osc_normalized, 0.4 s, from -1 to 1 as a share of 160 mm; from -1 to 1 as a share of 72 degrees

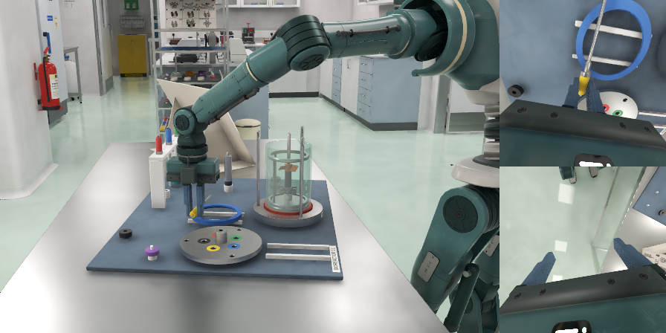R 407 -88 378, 0 0 -100, 0 100 0, 110. L 272 681 58, 0 0 -100, -65 -76 0, 14. Base. Camera -744 1142 474, 83 -49 -27, -51 -86 0

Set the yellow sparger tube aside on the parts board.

[0.000, 0.000, 0.000, 0.000, 0.000, 0.000, -1.00, 0.002, 0.179, 0.021, 0.003, -0.006, 0.271, 1.00, 0.000, 0.000, 0.000]
